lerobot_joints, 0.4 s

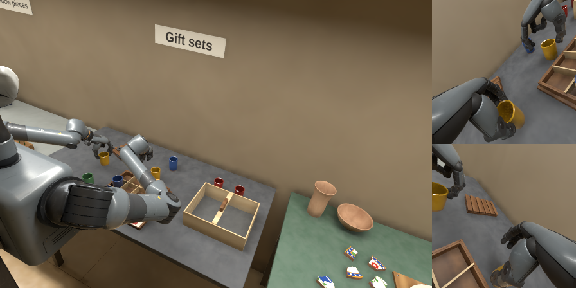R joints 46 26 -56 94 24 -68 48, 619 37 939, 5 2 -100, 93 37 5, 60, tips 16 9 124, 27 85 125, 6 85 125, -13 40 67. L joints 33 77 -54 117 44 -45 46, 573 258 933, 1 2 -100, -96 26 -1, 42, tips 17 -16 123, 26 -75 125, 6 -74 124, -13 -40 60. Torso joints 705. Base. Camera -206 -624 1737, 80 27 -53, 39 -91 12
{"right_j1.pos": 46.4, "right_j2.pos": 25.7, "right_j3.pos": -56.2, "right_j4.pos": 94.1, "right_j5.pos": 24.3, "right_j6.pos": -67.7, "right_j7.pos": 47.7, "right_grip.pos": 62, "right_thumb_x.pos": 16.3, "right_thumb_y.pos": 8.7, "right_thumb_z.pos": 123.5, "right_index_x.pos": 27.0, "right_index_y.pos": 85.2, "right_index_z.pos": 125.1, "right_middle_x.pos": 5.6, "right_middle_y.pos": 84.7, "right_middle_z.pos": 124.7, "right_ring_x.pos": -13.1, "right_ring_y.pos": 40.2, "right_ring_z.pos": 66.6, "left_j1.pos": 33.3, "left_j2.pos": 77.2, "left_j3.pos": -54.2, "left_j4.pos": 117.1, "left_j5.pos": 44.0, "left_j6.pos": -45.4, "left_j7.pos": 46.4, "left_grip.pos": 44, "left_thumb_x.pos": 16.7, "left_thumb_y.pos": -16.3, "left_thumb_z.pos": 123.4, "left_index_x.pos": 26.1, "left_index_y.pos": -75.5, "left_index_z.pos": 124.8, "left_middle_x.pos": 5.6, "left_middle_y.pos": -74.3, "left_middle_z.pos": 124.2, "left_ring_x.pos": -13.2, "left_ring_y.pos": -40.1, "left_ring_z.pos": 59.8, "t1.pos": 705.5, "forward.pos": 0.0, "left.pos": 0.0, "turn_left.pos": 0.0}

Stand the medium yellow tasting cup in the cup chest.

{"right_j1.pos": 54.0, "right_j2.pos": 23.6, "right_j3.pos": -53.6, "right_j4.pos": 71.9, "right_j5.pos": 29.4, "right_j6.pos": -54.8, "right_j7.pos": 41.4, "right_grip.pos": 63, "right_thumb_x.pos": 16.3, "right_thumb_y.pos": 8.8, "right_thumb_z.pos": 123.5, "right_index_x.pos": 27.3, "right_index_y.pos": 85.7, "right_index_z.pos": 125.0, "right_middle_x.pos": 5.6, "right_middle_y.pos": 84.4, "right_middle_z.pos": 124.8, "right_ring_x.pos": -13.2, "right_ring_y.pos": 40.3, "right_ring_z.pos": 66.2, "left_j1.pos": 39.3, "left_j2.pos": 73.8, "left_j3.pos": -55.3, "left_j4.pos": 127.6, "left_j5.pos": 42.4, "left_j6.pos": -56.2, "left_j7.pos": 51.6, "left_grip.pos": 30, "left_thumb_x.pos": 17.7, "left_thumb_y.pos": -19.4, "left_thumb_z.pos": 123.5, "left_index_x.pos": 26.1, "left_index_y.pos": -72.0, "left_index_z.pos": 124.5, "left_middle_x.pos": 5.6, "left_middle_y.pos": -75.5, "left_middle_z.pos": 124.5, "left_ring_x.pos": -13.3, "left_ring_y.pos": -41.2, "left_ring_z.pos": 61.4, "t1.pos": 705.1, "forward.pos": -0.1, "left.pos": 0.0, "turn_left.pos": 0.0}
